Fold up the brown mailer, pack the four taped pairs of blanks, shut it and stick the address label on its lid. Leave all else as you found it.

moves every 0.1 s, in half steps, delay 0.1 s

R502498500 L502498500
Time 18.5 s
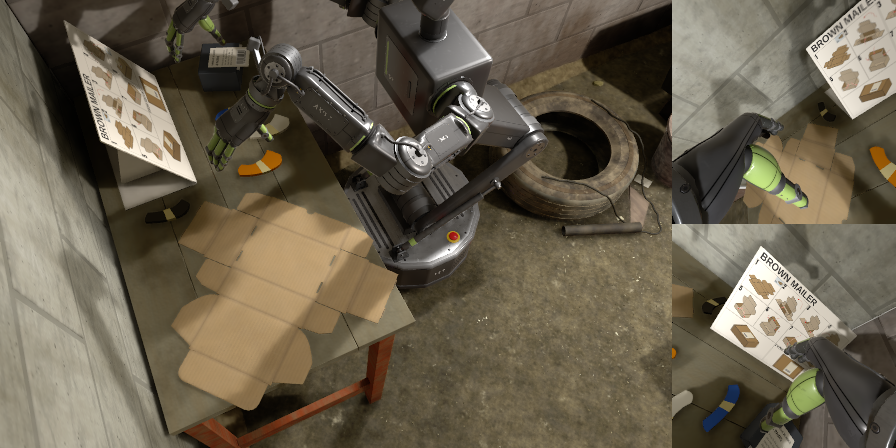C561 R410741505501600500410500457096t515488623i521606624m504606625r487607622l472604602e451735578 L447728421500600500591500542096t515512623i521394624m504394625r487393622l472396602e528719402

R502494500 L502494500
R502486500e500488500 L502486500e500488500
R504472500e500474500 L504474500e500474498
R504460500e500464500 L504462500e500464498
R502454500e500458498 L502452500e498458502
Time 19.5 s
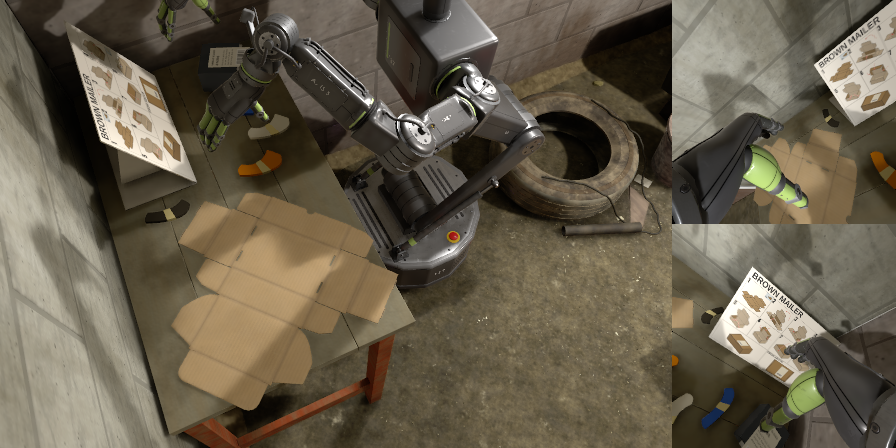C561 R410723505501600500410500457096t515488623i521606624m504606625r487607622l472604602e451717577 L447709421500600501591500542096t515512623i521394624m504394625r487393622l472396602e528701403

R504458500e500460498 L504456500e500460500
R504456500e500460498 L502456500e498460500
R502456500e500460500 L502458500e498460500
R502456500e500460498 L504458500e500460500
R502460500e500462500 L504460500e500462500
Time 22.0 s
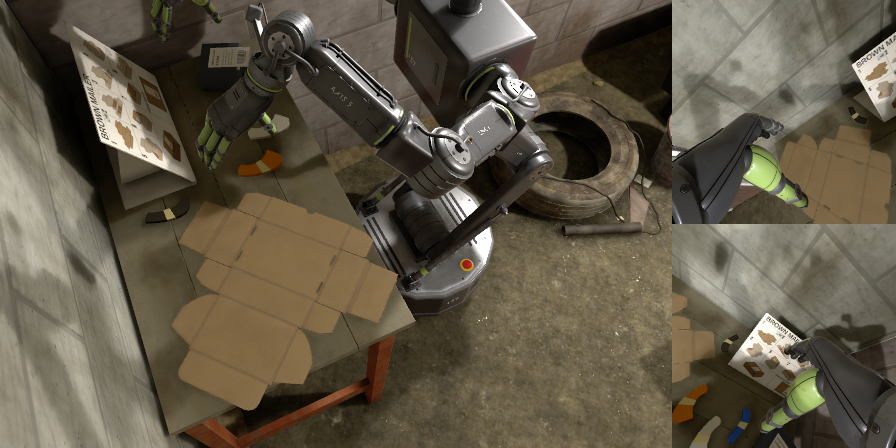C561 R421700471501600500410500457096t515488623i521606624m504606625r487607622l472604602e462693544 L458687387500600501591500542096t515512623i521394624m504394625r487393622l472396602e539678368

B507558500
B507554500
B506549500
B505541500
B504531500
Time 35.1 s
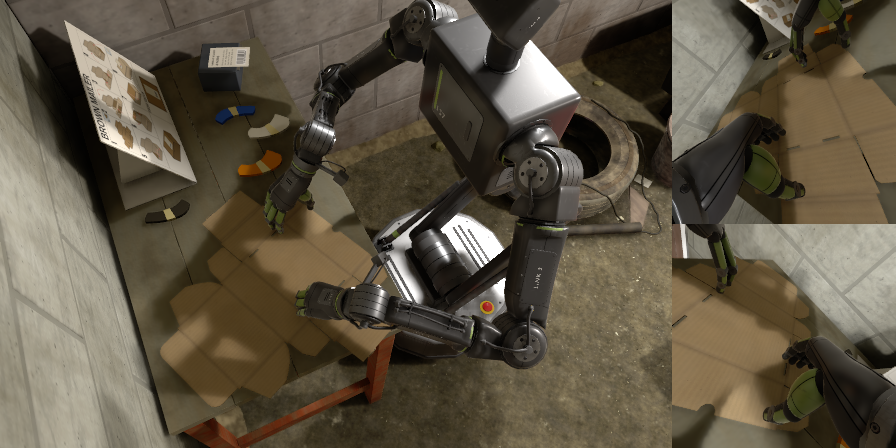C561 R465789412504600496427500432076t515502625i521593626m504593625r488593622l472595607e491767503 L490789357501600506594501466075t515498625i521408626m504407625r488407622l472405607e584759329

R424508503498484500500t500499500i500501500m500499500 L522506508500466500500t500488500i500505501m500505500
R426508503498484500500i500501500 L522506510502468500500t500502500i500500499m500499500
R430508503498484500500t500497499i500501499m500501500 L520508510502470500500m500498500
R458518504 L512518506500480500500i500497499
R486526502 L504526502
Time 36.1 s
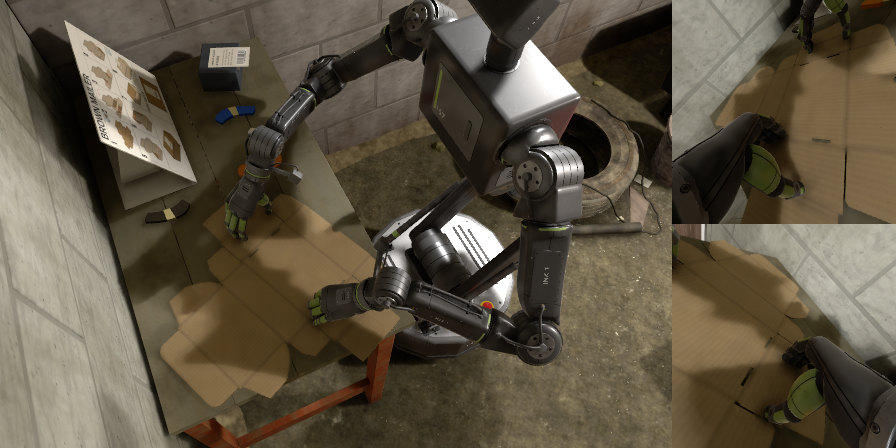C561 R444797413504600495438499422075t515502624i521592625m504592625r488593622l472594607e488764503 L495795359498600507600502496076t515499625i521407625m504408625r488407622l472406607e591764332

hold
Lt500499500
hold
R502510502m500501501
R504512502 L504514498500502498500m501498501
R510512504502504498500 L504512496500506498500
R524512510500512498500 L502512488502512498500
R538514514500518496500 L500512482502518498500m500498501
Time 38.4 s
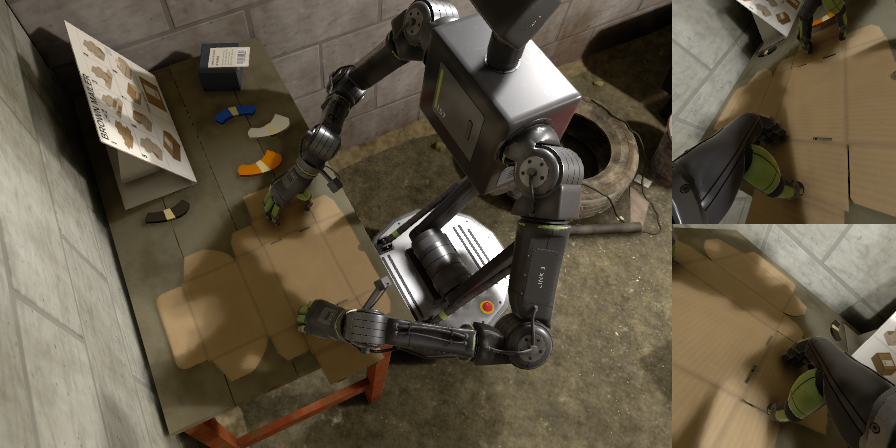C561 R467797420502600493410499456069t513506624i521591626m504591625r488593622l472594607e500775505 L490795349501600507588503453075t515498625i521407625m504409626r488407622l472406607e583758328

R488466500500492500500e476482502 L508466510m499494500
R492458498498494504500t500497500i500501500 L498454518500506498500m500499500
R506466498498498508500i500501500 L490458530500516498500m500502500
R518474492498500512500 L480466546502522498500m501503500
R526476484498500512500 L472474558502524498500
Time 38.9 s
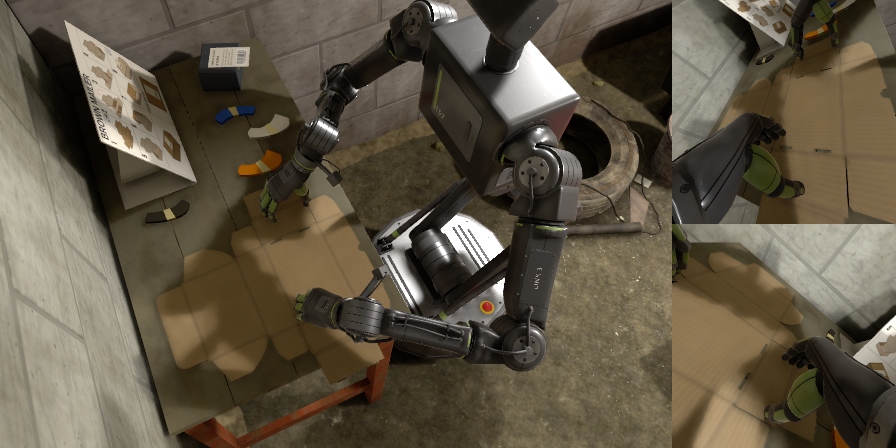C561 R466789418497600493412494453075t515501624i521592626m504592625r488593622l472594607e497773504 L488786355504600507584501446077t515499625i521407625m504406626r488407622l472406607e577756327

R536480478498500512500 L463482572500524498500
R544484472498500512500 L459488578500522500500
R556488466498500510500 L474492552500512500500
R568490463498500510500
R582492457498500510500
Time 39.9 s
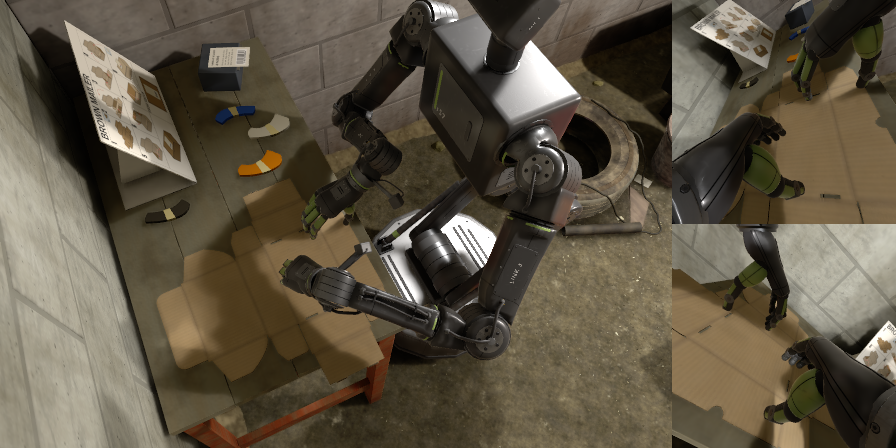C561 R491784403482598490414479453076t515501624i521592626m504592625r488593622l472594607e504779486 L481784369506600507575500434076t515499625i521407625m504407626r488407622l472406607e565756332

hold
L502498502
Lm500502500
Lt500503500i499496501m500514497r500507499l501502501
Lt500508500i497491500m500533483r500533490l503520503
Lt500512499i495489499m501544461r502550467l506547491
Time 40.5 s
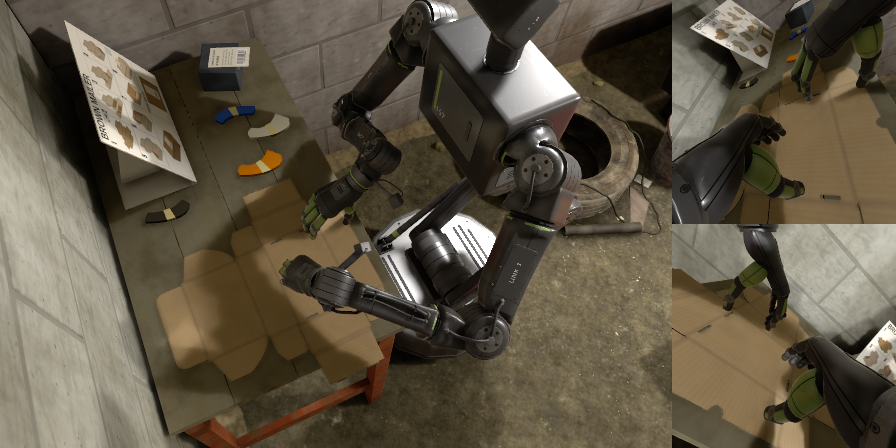C561 R491784403482598490414480453076t515501624i521592626m504592625r488593622l472594607e504779486 L481784369506600507575500434075t515500625i520404626m504416624r488411621l472407608e565756332

Lt500510498i496492498m502533456r503542451l507553465
Li497496499m501515472r502520460l504532451
Lr501504480l501507464
Lm500501494l499497484
Lr500500498l500499496
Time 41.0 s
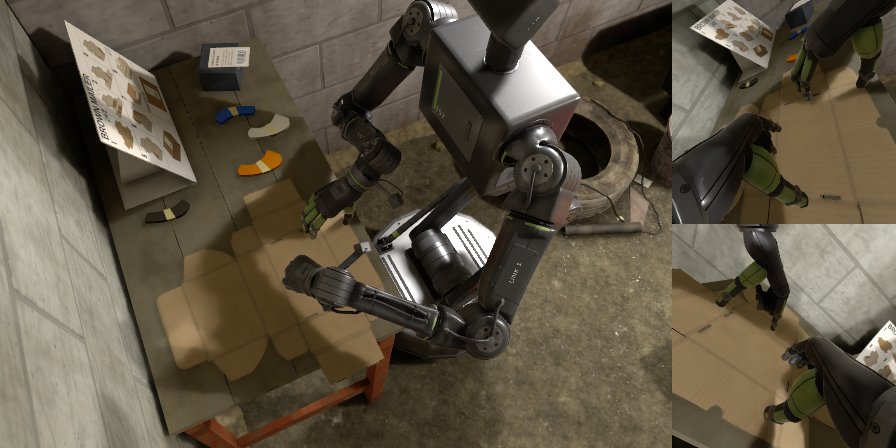C561 R491784403482598490414480453076t515501624i521592626m504592625r488593622l472594607e504779486 L481784369506600507575500434071t515512623i515395624m506456579r490460571l479461563e565756332

Lr500499496l500500498
Rt500499500i499502500m500496500r500499500
Rt500495500i497506500m500479493r500484498l501495502 Lr500500498
Rt501490500i496511499m501457473r501459483l504468501 Lr500500499
Rt500489499i495511498m502459456r502450458l507447482
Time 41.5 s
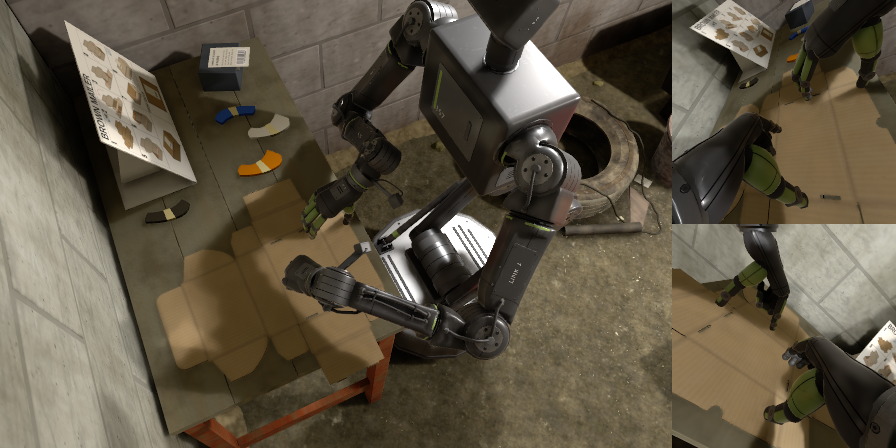C561 R491784403482598490414480453074t515498624i519596626m504578621r488583621l472591609e504779486 L481784369506600507575500434071t515512623i515396624m506457575r490460567l478461560e565756332

Rt500492498m502475463r502466451l506453457
Rt500496499r501488466l502478453
Rm500498493
Rm500500494l501501492
Rr501500498l501500498
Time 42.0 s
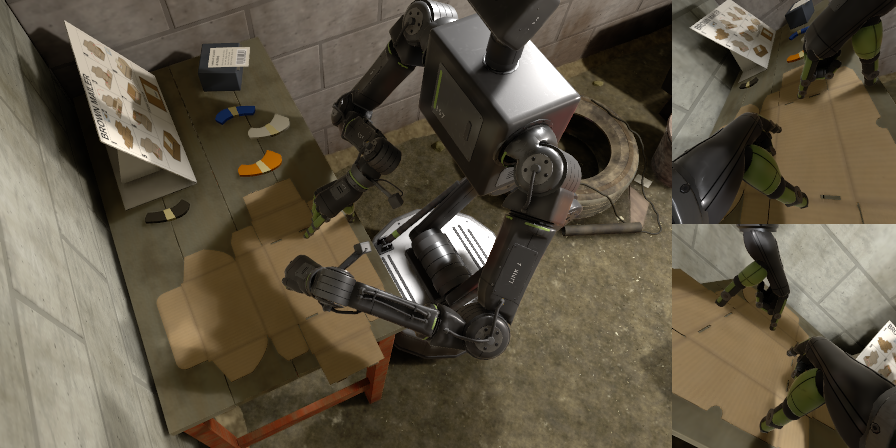C561 R491784403482598490414480453072t515488623i515606624m506543578r490540570l478539562e504779486 L481784369506600507575500434071t515512623i515396624m506457575r490460566l478461560e565756333

Rl500500498
Rr500500498l500500499
Rr500500498l500501499
Rr500500498
hold
Rt500504501i500496501 Lt500492502i500504501
R506500500t500512502i500489502 L498500506t500484500i500512501
R512502498t500511501i500484498 L496502510t500483497i500512500
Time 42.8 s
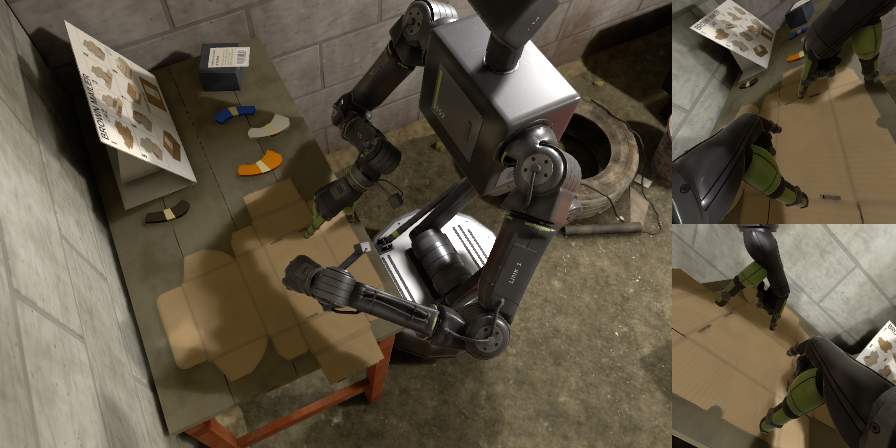C561 R491784403482598490414480453068t515490624i515603624m506544574r490540566l479539560e504779485 L481784369506600507575500434065t515508624i515400625m506457575r490460566l478461560e564756333

R514504498500500498500t500512499i500486495 L496502512t500488494i500508499
R514504500t500510494i500487487 L496502512t500489487i500509489
R516502500502500498500t500511488i501489485 L496502512t501490486i501512482
R516502500t500511484i500496493 L496502512t500495491i501510484
R514502500t500505491i501497495 L496502512t500496495i500502493
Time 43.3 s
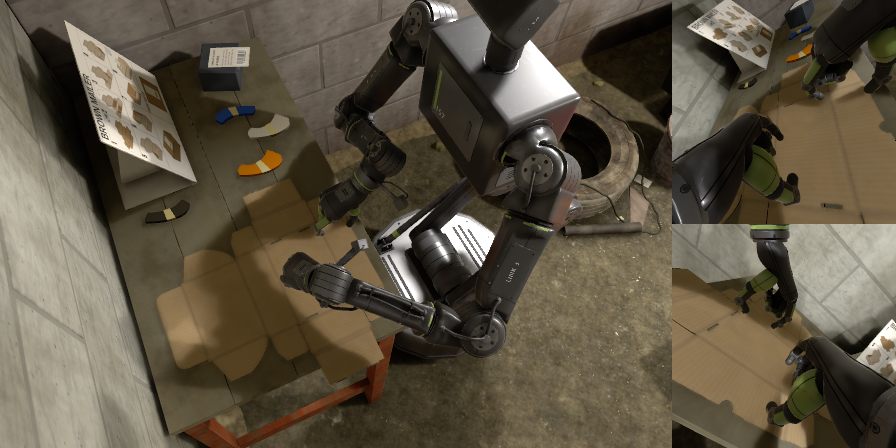C561 R494785402483598491414481453036t516510616i516579611m506544574r490540566l479539560e506780484 L479785372506600507575500434032t516486610i516421612m506457575r490460566l478461560e563757334

R514502500500500498500t500504494i500500499 L496502514t499499499i499499501
R514504498t500503500i501496498m500500499r500500499l500500499 L496502514t500495499i500504501m500500498r500500498l501500498
R514504498500500498500t500502497i500499498m500499500l500499500 L496502512t500500501i500502499m500500499r500500499l501500500
R516502500t500503500i500497498m500500499l500500499 L496502512t500496500i501505498m500500498r500500498l500500499
R516502500t501501498i500501499m500500501l500500501 L496502512t500501499i500499498m500500501r500500501l500500501
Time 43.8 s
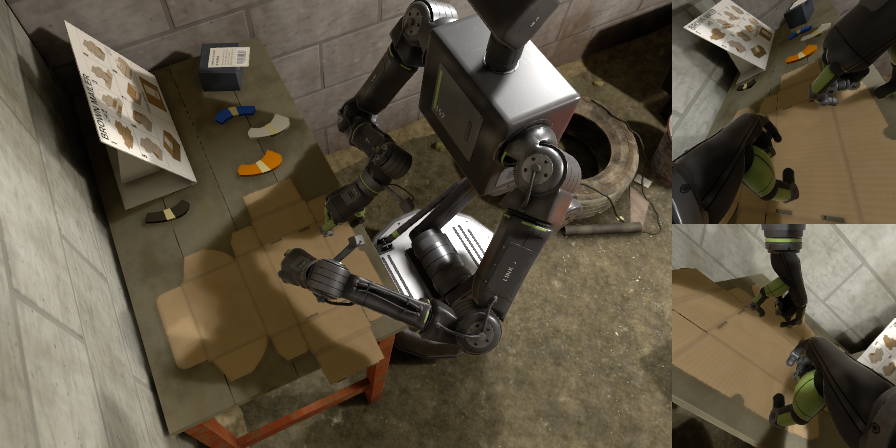C561 R498787402485598492414483453028t516516608i516576608m506543574r490540566l479539559e508781482 L478787375506600507575500434027t516482608i516424609m506457573r490460565l479461559e561758336

R514502498502500498500t500500499i500501500 L496502512
R514504498 L496502512
R514504500 L496502512i500499500
R514502500500500498500 L498502512
L498500508
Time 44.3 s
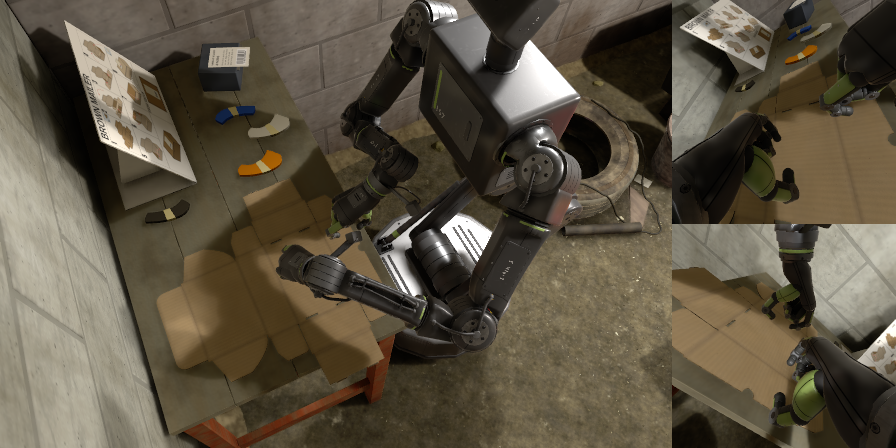C561 R502788401486599493413484453028t516517607i516577607m506544575r490540566l478539560e510782481 L476788378506600507575500434028t516483607i516423607m506457574r490460566l479461560e560759337

R504500502
hold
L502498502
hold
hold
R500498502
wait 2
R502526504 L498524508
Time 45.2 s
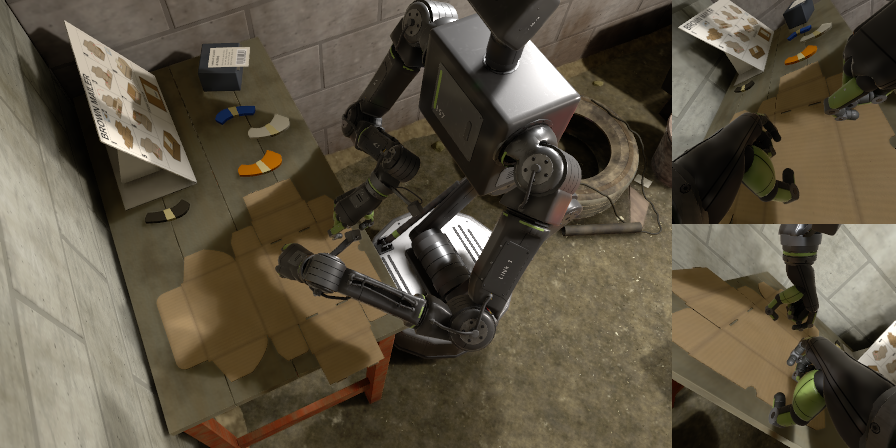C561 R503788401487599493413485453028t516517607i516577607m506544575r490540566l478539560e510782481 L476788378506600507575500434028t516483607i516423607m506457574r490460566l479461560e560759337

R506552506e508508530 L496548514
R506550506e506506528 L498550512
R502534502 L500538506
R500524502 L502528502
R502516502 L502522500
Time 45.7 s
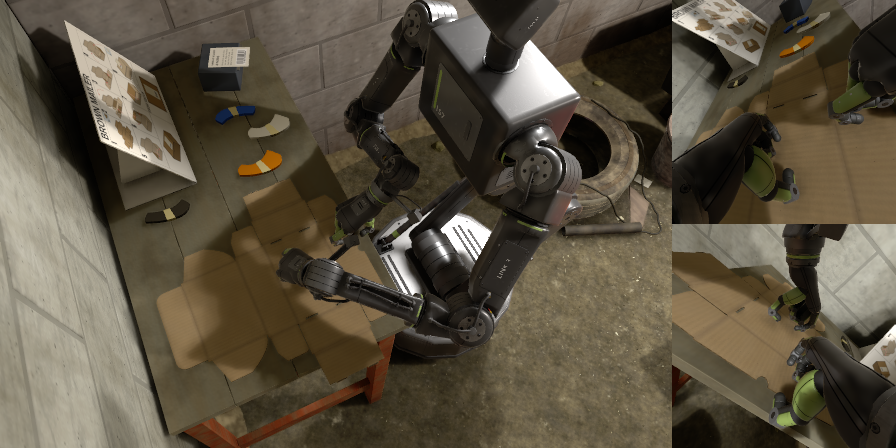C561 R503799401487599493413485453028t516517607i516577607m506544575r490540566l478539560e512784487 L475799380506600507575500434028t516483607i516423607m506457574r490460566l479461560e561763340

R502508502 L500514502
R500506502 L502516502
L502518502
hold
Rt501499500 Lt500501500
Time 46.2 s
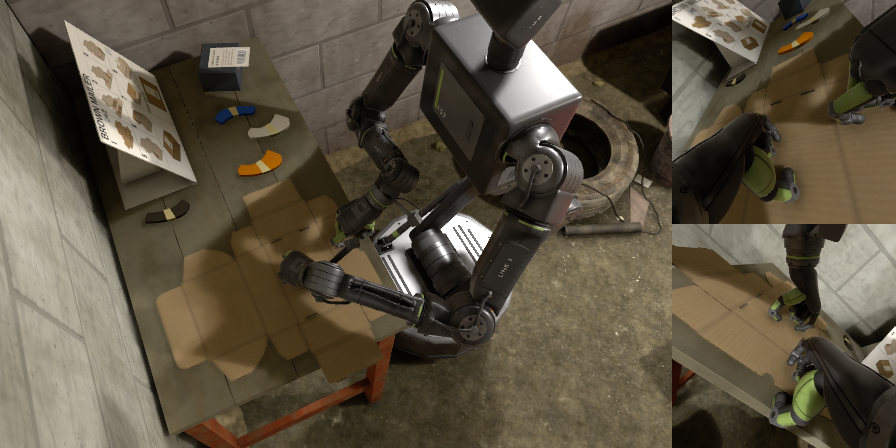C561 R504801402487599493413485453028t516517606i516577607m506544575r490540566l478539560e513784487 L475800380505600506575500434028t516482606i516423607m506457574r490460566l479461560e561763341

hold
L502518502t500502501
R498504500 L502524502
R494504498 L502528502t499502501
R488504496 L504530502i500500501
R484504494t501499500 Lt499502501
R480504492
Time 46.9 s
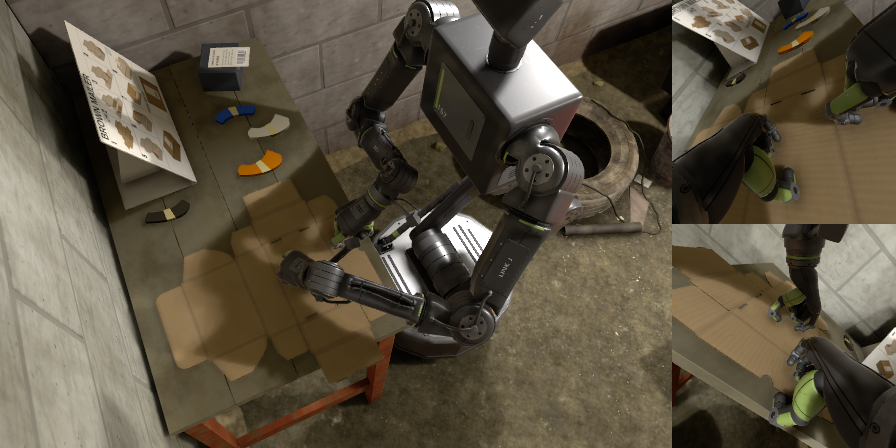C561 R502801401487599493413485453028t516517607i516577607m506544575r490540566l478539560e512783487 L475800380505600506575500434028t516482606i516423607m506457574r490460566l479461560e560763341

R478502492
R482504494 Lt499503501
Lt499503501i499500501
L504530502
Rt500502499
R490504496t500503499 Lt501503501
R486498496 L504532500i499499501
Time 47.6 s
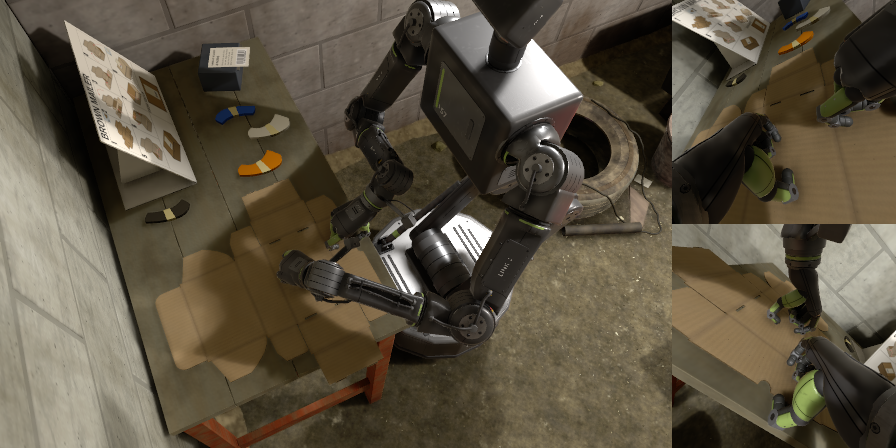C561 R501801400487599493413485452030t516515607i516577607m506544575r490540566l478539560e511783486 L475800380504600506576501434027t515483606i516424607m506457574r490460566l479461560e560763341

R482492494500500504500 L504534500
R484484494496500510500t500504499 Lt502504501
R488478494492500514500 Li499498501
R488472494488500520500t501505498
R484468492486502524500t501505497e488494506 Lt504504502
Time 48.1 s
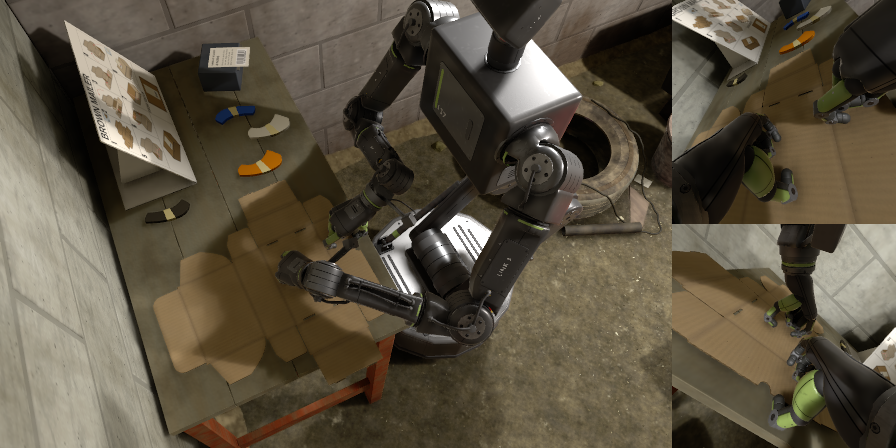C561 R499798400480597490415478453031t516514608i516577607m506544575r490540566l478539560e510783487 L474800379504600506576501434027t513482606i516423607m506457574r490460566l479461560e560763341

R482466490486502524500t501506496
R486468492490500520500 Lt506505502
R514488508498500502500t500499500 Lt507505502
R536508520506500488500t500497501 L512534504i499499502
R532534516510500480500 L512534504t507505502
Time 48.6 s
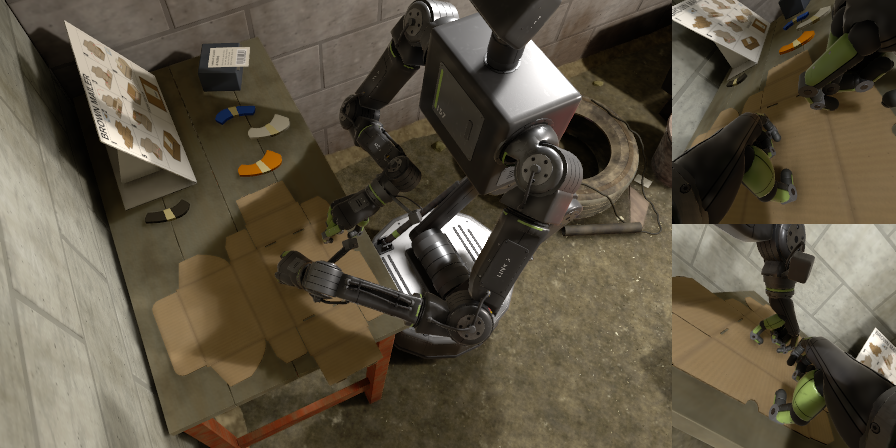C561 R499792399469593483418464455025t517520605i516577607m506544575r490540566l478539560e511783488 L474800379504600506575501434028t513482606i516423607m506457574r490460566l479461560e560763341

R516552508512500478500t499498501 Lt508505502
R502540502510500484500e502502502 Lt508505501
R494518498504500492500
R482502492 Lt508505501
R474496490498500502500 Lt509505501
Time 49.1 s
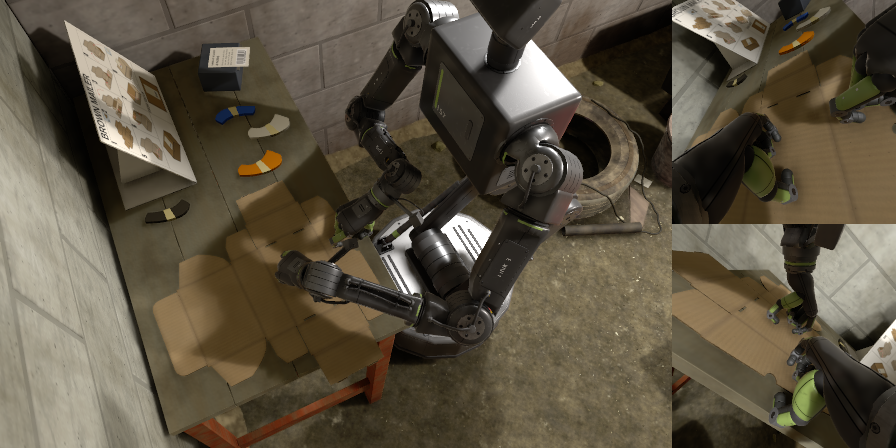C561 R502800401481598490414479453028t516517607i516577607m506544575r490540566l478539560e512783488 L474800380504600506575501434028t514483607i516423608m506457574r490460566l479461560e560763341

R480486490494500512500t501500500 Li499498501
R484472494490500520500
R476456490486500524500 Lt508505501
R466450484488500522500t500503498
R472464484492500514500t500505497
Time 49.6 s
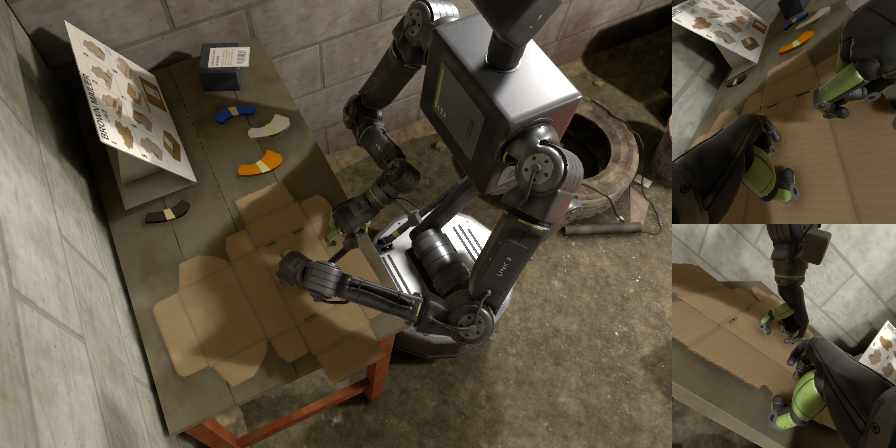C561 R496793399468593483418464455030t516515608i516577607m506544575r490540566l478539560e509782488 L474800380504600506575501434029t517483607i516423608m506457574r490460566l479461560e560763341

Rt500501499
hold
Lt504504501
hold
Lt503504501
R498500500
R498502500 Lt502504501
hold
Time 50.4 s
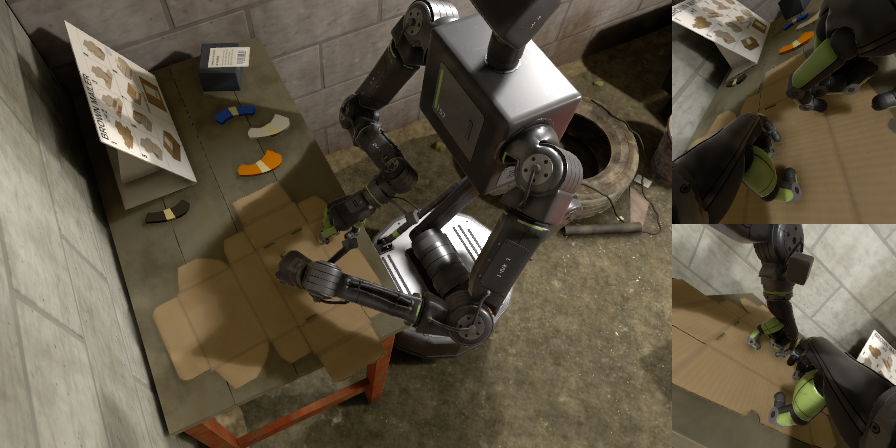C561 R494791397464591481420459456028t516517606i516577607m506544575r490540566l478539560e508782487 L474800380505600506575501434029t518483607i516423608m506457574r490460566l479461560e560763341

R498500500 Lt501504501
hold
Lt501504501
R512504510500502500500e502502504 L512516500t500504501
R538512526e514508514 L512484498502502498500
R558516538500502498500e528514524 L508456478502504500500
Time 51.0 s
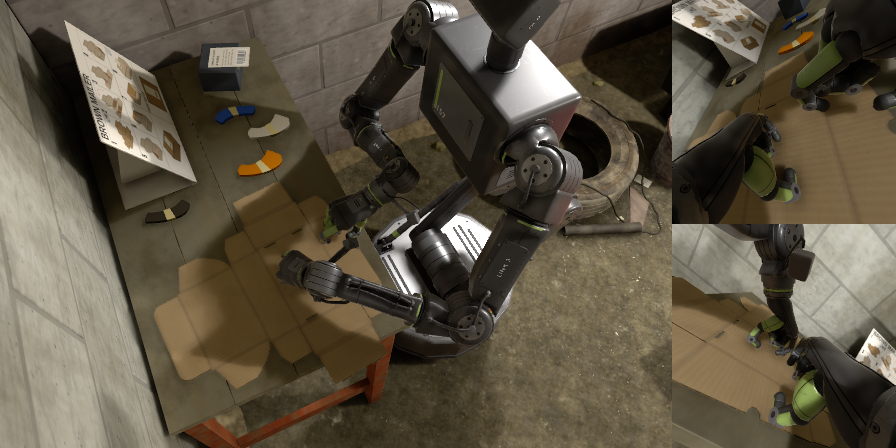C561 R497792399464591481420460456028t516517606i516577607m506544575r490540566l478539560e510782489 L475799379506600507575500434032t518486608i516422608m506457574r490460566l479461560e560763340

R566516543e534516526 L506438450502506502500t499500500
R568518545500502498500e536516526 L508452446502506502500t498497499i500501499
R564518545502502498500e552520530 L504478472
R548514534e554518528 L502494496
R522506516
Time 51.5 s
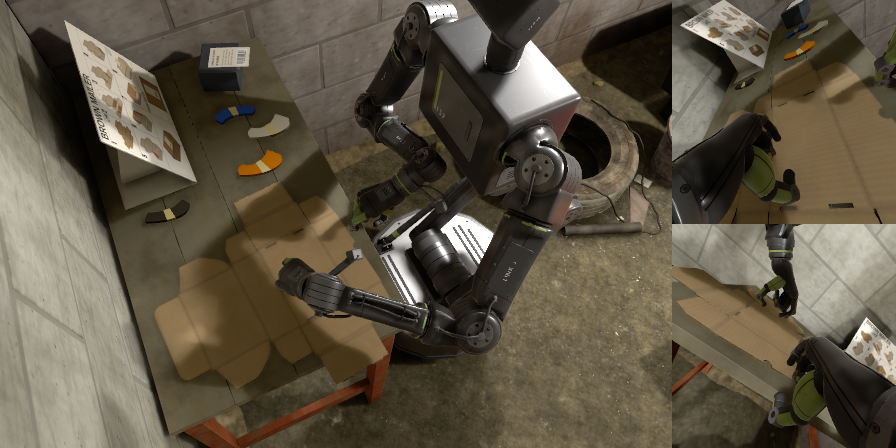C561 R514797410465592482418461457028t516517606i516577607m506544575r490540566l478539560e522787497 L477790370505600508572502431029t516484607i516423608m506457574r490460566l479461560e561758336

R506500504 Lt500499500
R500500500500502500500
hold
hold
hold
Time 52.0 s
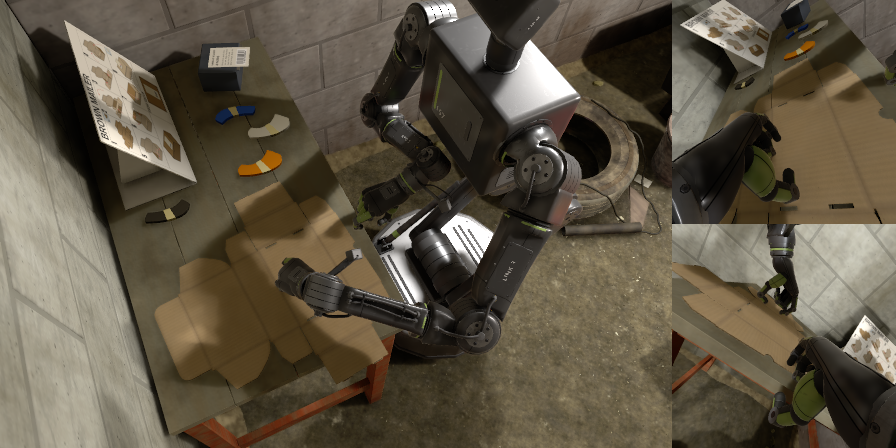C561 R514797410465592483418461458028t516517606i516577607m506544575r490540566l478539560e523788497 L476790370505600508573502431028t516483607i516423608m506457574r490460566l479461560e561758336

R502498502
R502498504
hold
R502498502
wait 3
Lt501502503i500497505m500500504r500500501
Lt502509512i501488514m499497520r500502512l501502505
Lt501519516i502478516m498477542r499493537l501500525
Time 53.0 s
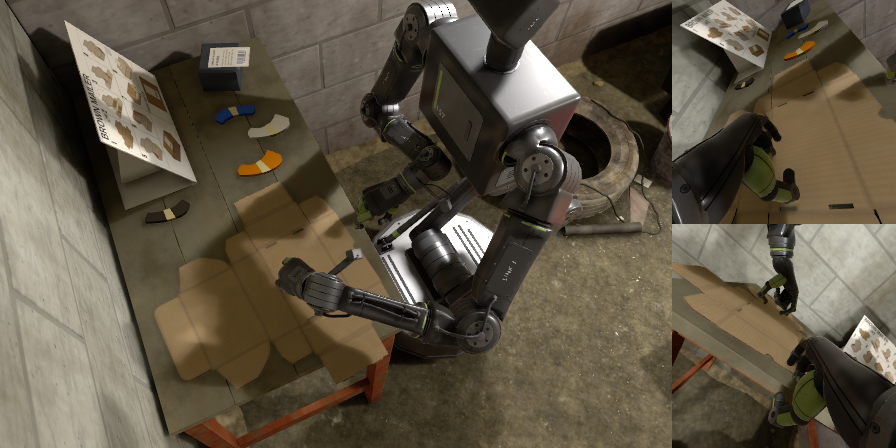C561 R514797410465592483418461458028t516517606i516577607m506544575r490540566l478539560e523788497 L476790370505600508573502431033t517486611i516418615m505457581r490461569l479461561e561758336

Lt496524512i504476509m498445544r497454553l497476545
Lt498519505i505486503m499447529r498436541l491442539
Lt500510500m500464509r499444517l493441518
Lt500504499i502500500m500482500l496458497
Lr500489498l500486495
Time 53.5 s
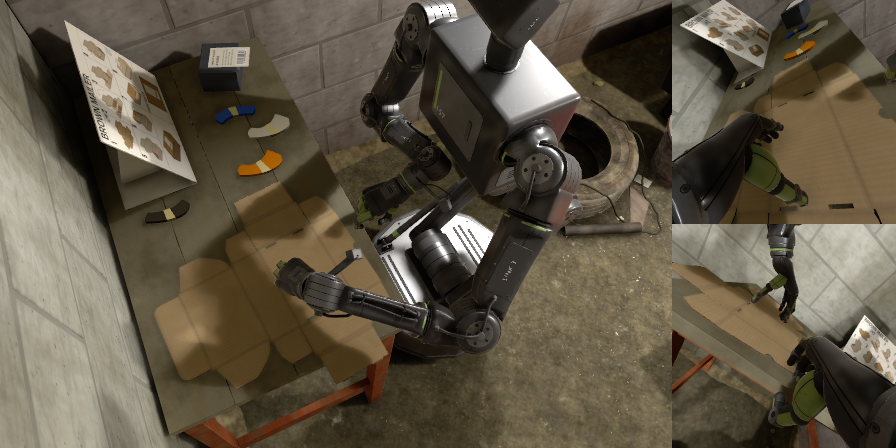C561 R514797410465592483418461458028t516517606i516577607m506544575r490540566l478539560e523788497 L476790370505600508573502431096t516511623i521396625m504399626r488397623l472403606e561758336

Ll500493496
L500502502i500496499
L500516502
L502528502
L502528502
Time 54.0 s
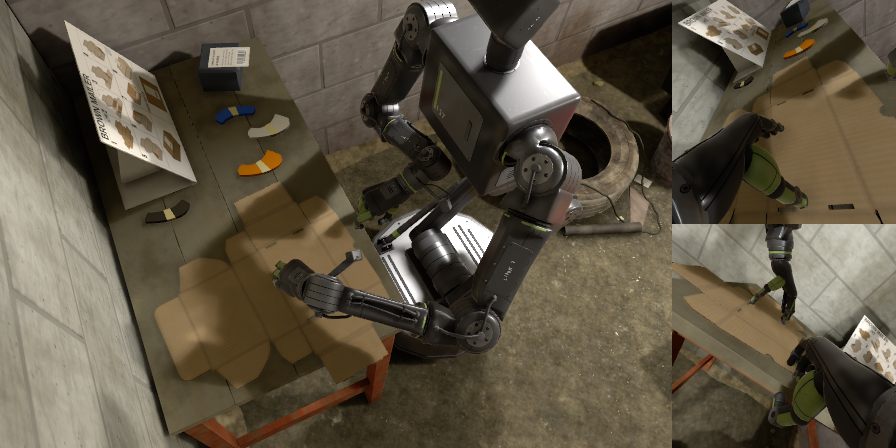C561 R514797410465592483418461458028t516517606i516577607m506544575r490540566l478539560e523788497 L476794370505600508573502431096t515512623i521396625m504394625r488393621l473399604e562759336

L502520502
L502514502
L504516502m500500501
L508516504498502496500
L516514508498504496500
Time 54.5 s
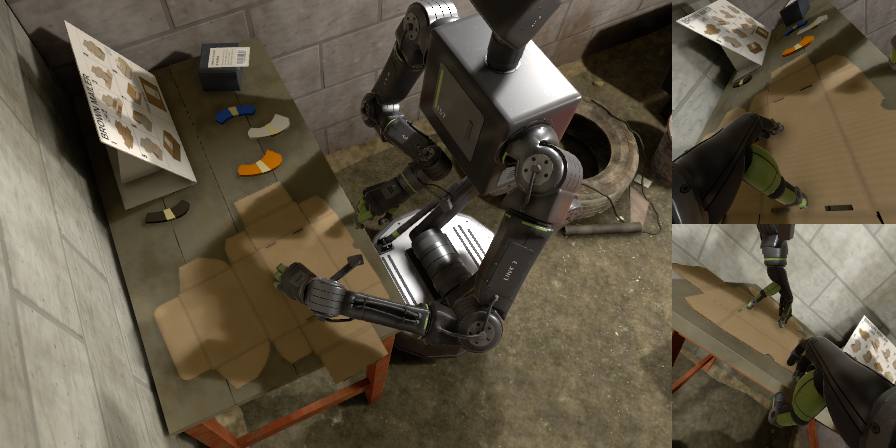C561 R515797410465592483418461458028t516517606i516577607m506544575r490540566l478539560e523788497 L476796370503600508572504431096t515512623i521395625m503393624r488393621l473399604e563760337

L530514514498506494500
L540514518498510494500t501500500
L546514520498510494500m502503502
L546514518498510494500m502504502
L540512516498510494500t502500500m502505502
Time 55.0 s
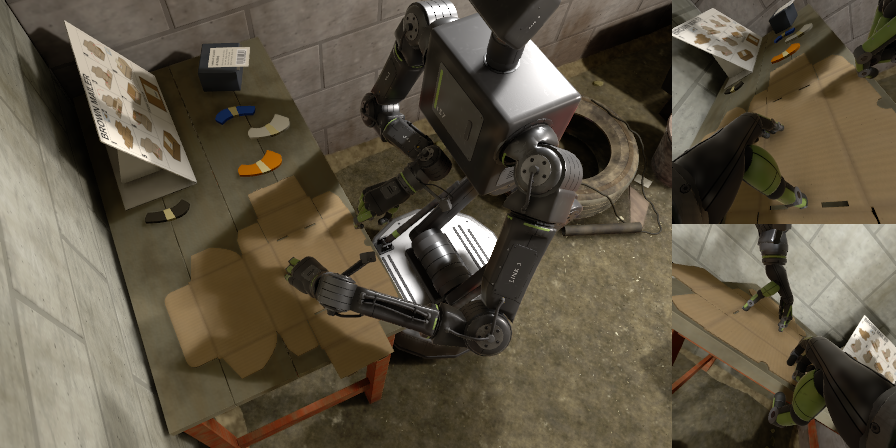C561 R515797411465592483418461458028t516517606i516577607m506544575r490540566l478539560e523788497 L485796375503600508567504426096t515512623i521395625m503389625r488393621l473399604e569762335

L532512514498508494500m502507502
L524514510t501500499m502508502
L516514506m502509502
L512512504498502494500t501498500
Lt504496501m501510502
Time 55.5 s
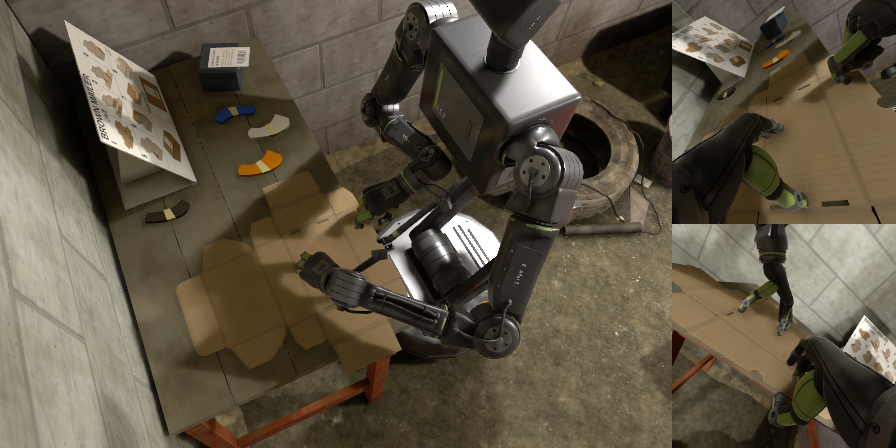C561 R515797411465592483418461458028t516517606i516577607m506544575r490540566l478539560e523788497 L489796377503600508565504424096t516513622i521395625m504390625r488393621l473399604e572762334

Lt502495502
Lm501511503
Lt500496501
L506514500m501512503
L506514500t499497501
Lm501512502
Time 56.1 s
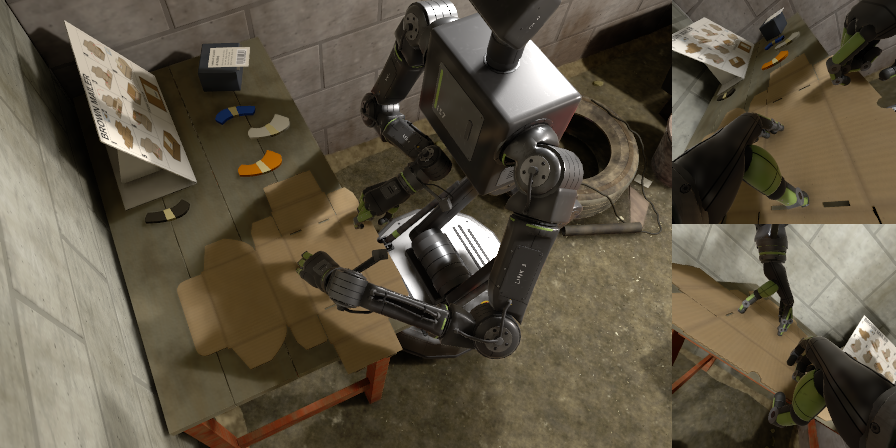C561 R515797411465592483418461458028t516517606i516577607m506544575r490540566l478539560e523788497 L489796377504600508565504424096t517511623i521395625m505392625r488393621l472398604e571762334

Lm500513502
hold
Lt498497501m500513502
R498498502 L506518498
R492498504 L506524498m500513502
R490510504 L508526498t498496500
R492530500498498502500 Lm500513502
R490532496 L508526496
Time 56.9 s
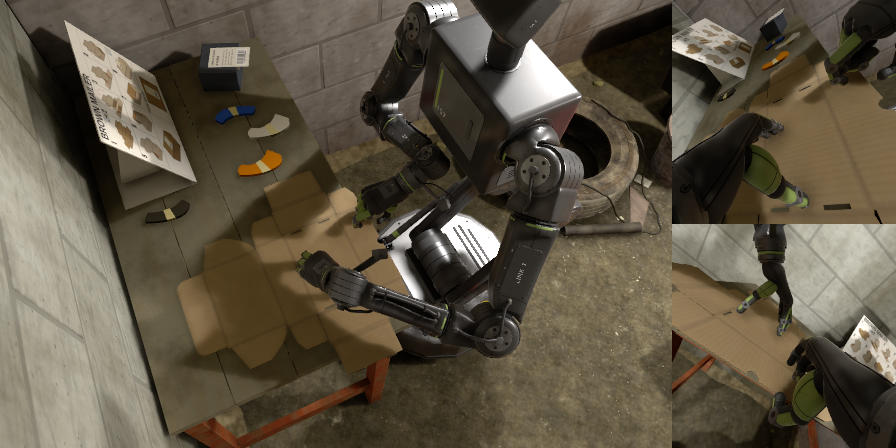C561 R513799411465592482418461458028t516517606i516577607m506544575r490540566l478539560e522787499 L489796377503600508565504424096t516512622i521395625m504393625r488393621l472398603e571762334

R484520494500500502500 Lt498495501
R478508490
R476500488
R480494490 Lt497495501
R488490494500500496500
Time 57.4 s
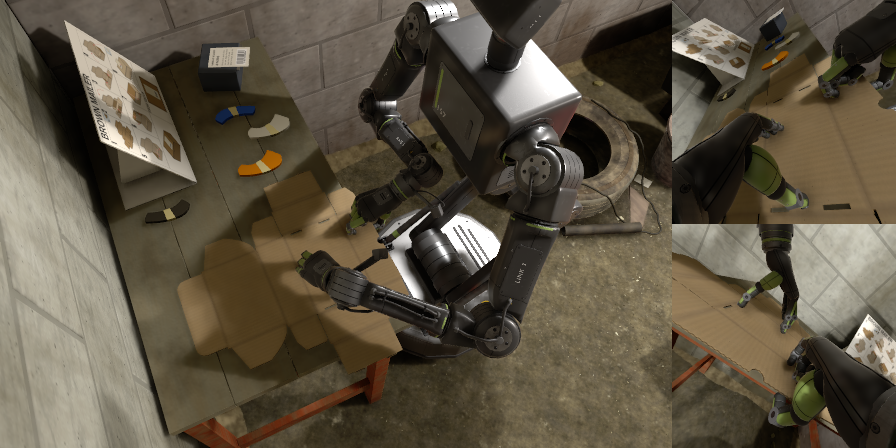C561 R509802409464591482419460458028t516517606i516577607m506544575r490540566l478539560e520787499 L489796377503600508565504424096t516513622i521395625m504393625r488393621l472398603e571762334

R492484496502500496500 Lm500514503
R494480498502500496500
R496482498e490498490
hold
R498496500t499500500 Lt496495501
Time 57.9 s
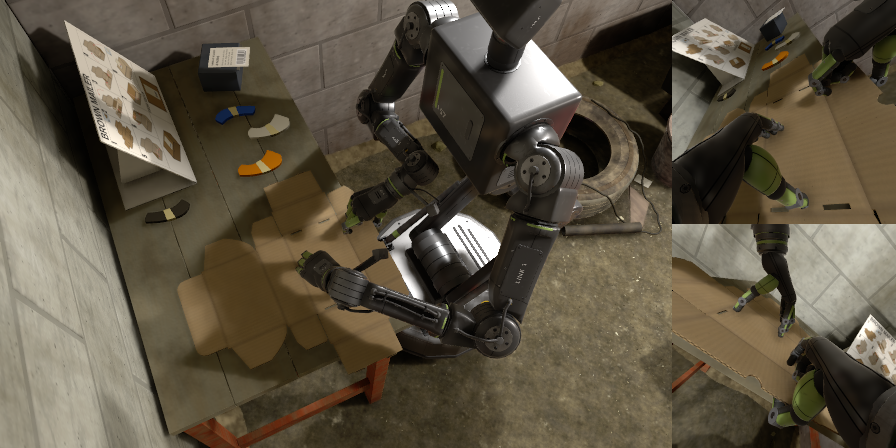C561 R508799408466592482418462457029t516516607i516577607m506544575r490540566l478539560e519786497 L489796377503600508565504424096t516512622i521395625m504393625r488393621l472397603e571762334

hold
R498496500502500498500
Rt500501499 Lm501515503
Rt500502499
Lm501515502
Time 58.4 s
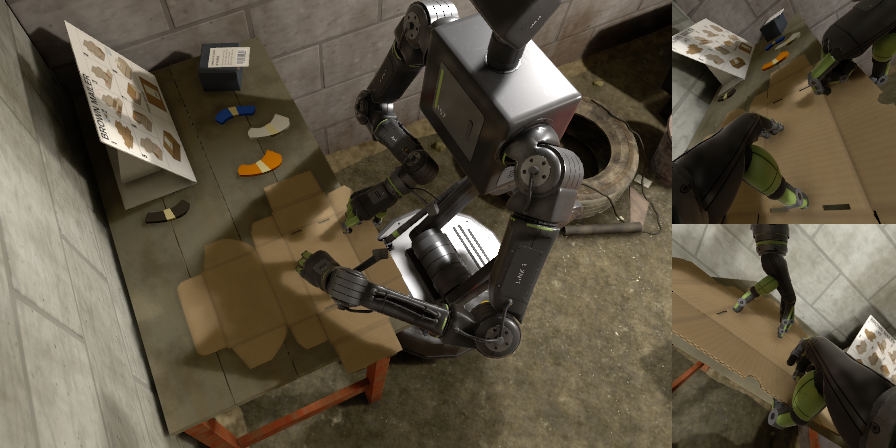C561 R508799408467593483418463457029t516516607i516577607m506544575r490540566l478539560e519786497 L489796377503600508565505424096t516512622i521395625m504393625r488393621l472397603e572762334

Rt499502498
hold
Rt499502498
R498494498500500500500
R494480496498500502500 L508528496
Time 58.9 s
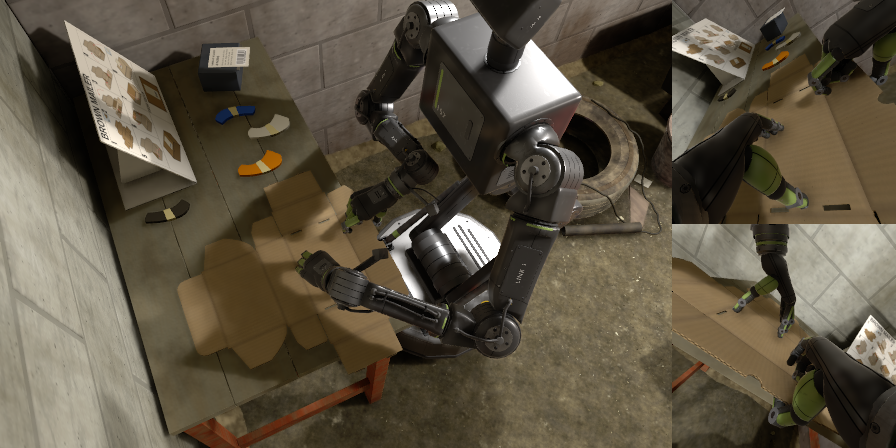C561 R508799408466593483418462457028t516517607i516577607m506544575r490540566l478539560e519786497 L489796377503600508565504424096t516512622i521395625m504393625r488393621l472397603e572762334

R490466494498500502500 Lm500515502
R480458490498498504500
R472456486496496508500 Lt496495500
R464458488492494512500
R454462490492492516500e460480514 Lt496495501
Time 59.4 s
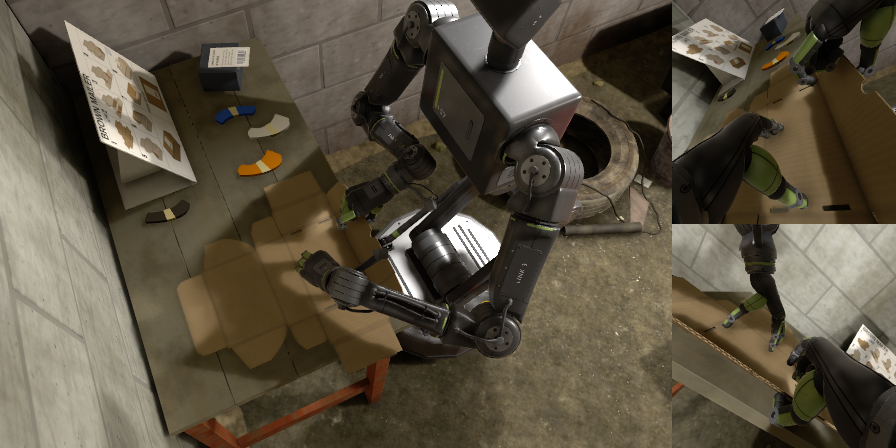C561 R502788406460589478422455457028t516517607i516577607m506544575r490540566l478539560e514785495 L489796377503600508565504424096t515512622i521395625m504393625r488393621l472397603e572762334

R444472496492488516500e450472532 L506528496t496495501
R438484499492482512500t499500499
R436498503496480506500 Lm503514503
R438508505500482500500
R446520502504482496500
